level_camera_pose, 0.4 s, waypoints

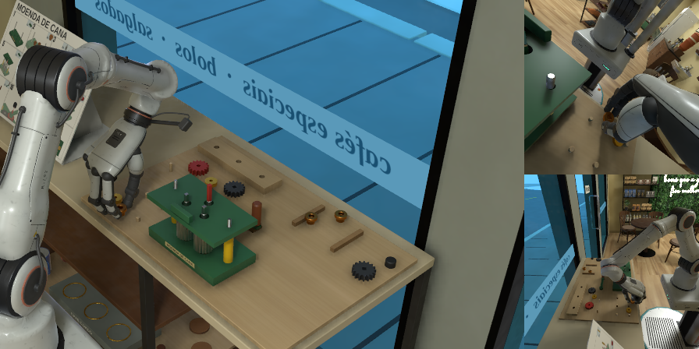R -267 1129 1489, 0 100 0, -66 0 -75, 20, tips 22 44 176, 33 86 178, 9 86 178, -14 57 86, -30 57 77. Base. Camera 1176, 3 57 82, 100 -5 0
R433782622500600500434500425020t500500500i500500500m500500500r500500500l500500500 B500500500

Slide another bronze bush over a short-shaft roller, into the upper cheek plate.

R435760621500600500450500413005t501518495i498492498m499493497r500501495l500502496
